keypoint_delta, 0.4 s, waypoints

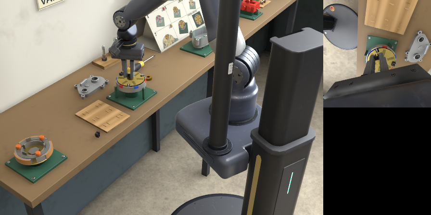R -130 767 1290, -2 100 1, -99 -2 16, 15. Base. Camera 894, -1 58 81, 100 1 0

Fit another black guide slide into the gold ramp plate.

R495505499489499500519500494
